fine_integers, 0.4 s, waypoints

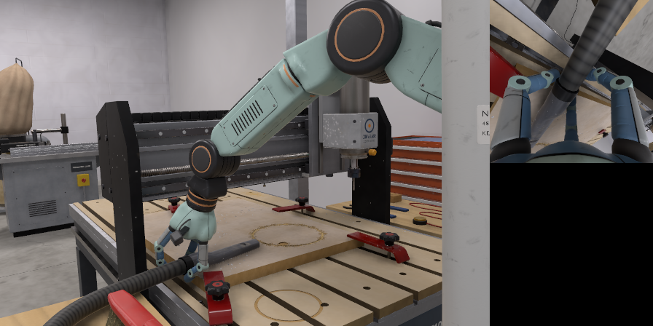R 310 639 39, 12 37 -92, 51 77 38, 44, tips 0 -29 147, 26 15 147, -26 15 147. Camera -453 334 359, 97 20 -13, 20 -98 -3
31038,63936,3897,8609,29410,6227,4371,0,-2943,14660,2602,1501,14670,-2607,1502,14670

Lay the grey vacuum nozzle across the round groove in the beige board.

31045,63940,3917,8610,29410,6229,3588,0,-3166,14616,1926,1134,14672,-1953,1109,14680
